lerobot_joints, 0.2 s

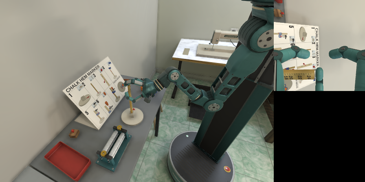R joints 47 5 128 22 -80 19, 463 -339 1054, 72 -69 0, -36 -37 86, 46, tips 0 -32 136, 28 16 136, -27 16 136. Torso joints 665. Base. Camera 716 137 1462, -44 -64 -63, -80 60 -5
{"j1.pos": 47.1, "j2.pos": 4.9, "j3.pos": 127.8, "j4.pos": 22.4, "j5.pos": -79.8, "j6.pos": 18.5, "grip.pos": 31, "thumb_x.pos": 0.0, "thumb_y.pos": -31.7, "thumb_z.pos": 136.5, "index_x.pos": 27.5, "index_y.pos": 15.9, "index_z.pos": 136.4, "middle_x.pos": -26.9, "middle_y.pos": 15.6, "middle_z.pos": 136.0, "t1.pos": 664.9, "forward.pos": 0.0, "left.pos": 0.0, "turn_left.pos": 0.0}

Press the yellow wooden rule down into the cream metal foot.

{"j1.pos": 47.1, "j2.pos": 3.9, "j3.pos": 126.4, "j4.pos": 22.6, "j5.pos": -77.6, "j6.pos": 17.6, "grip.pos": 32, "thumb_x.pos": 0.0, "thumb_y.pos": -31.7, "thumb_z.pos": 136.5, "index_x.pos": 27.7, "index_y.pos": 15.7, "index_z.pos": 136.4, "middle_x.pos": -26.8, "middle_y.pos": 16.0, "middle_z.pos": 135.9, "t1.pos": 664.9, "forward.pos": 0.1, "left.pos": 0.0, "turn_left.pos": 0.0}
